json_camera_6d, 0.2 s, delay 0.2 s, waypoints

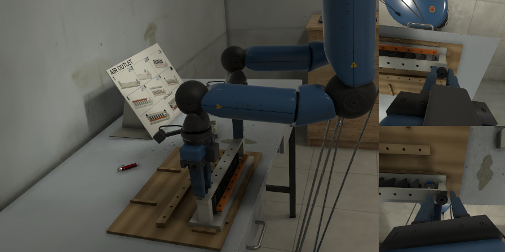R 149 15 1278, 10 91 39, 13 -41 90, 40. L 30 143 991, 10 91 39, -42 40 -82, 27. Base. Camera 645, -10 -91 -39
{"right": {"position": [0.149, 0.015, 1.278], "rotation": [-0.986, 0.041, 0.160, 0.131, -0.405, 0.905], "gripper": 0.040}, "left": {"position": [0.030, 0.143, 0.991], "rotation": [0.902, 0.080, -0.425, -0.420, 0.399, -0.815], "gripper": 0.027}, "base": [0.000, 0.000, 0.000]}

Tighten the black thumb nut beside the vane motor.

{"right": {"position": [0.149, 0.015, 1.278], "rotation": [-0.985, 0.049, 0.164, 0.131, -0.404, 0.905], "gripper": 0.000}, "left": {"position": [0.031, 0.144, 0.991], "rotation": [0.902, 0.080, -0.425, -0.420, 0.399, -0.815], "gripper": 0.000}, "base": [0.000, 0.000, 0.000]}
